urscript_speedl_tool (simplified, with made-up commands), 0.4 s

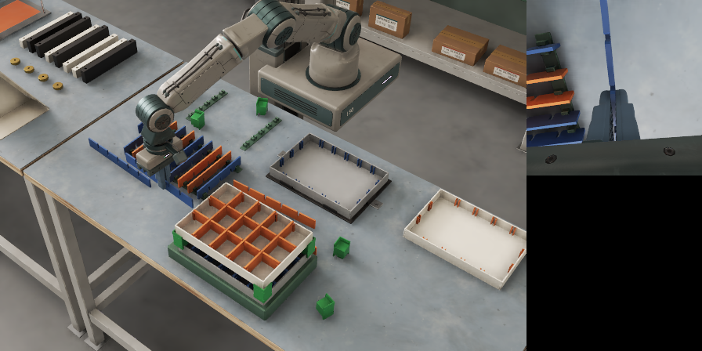R -253 1264 1276, -1 100 0, -68 0 -74, 3. Base. Camera 1345, 0 70 72, 100 0 0

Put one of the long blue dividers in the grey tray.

speedl(in_tool([0.028, -0.191, -0.006, -0.01, 0.04, -0.02]), a=5)
rq_move(255)
set_base([0.000, 0.000, 0.000])
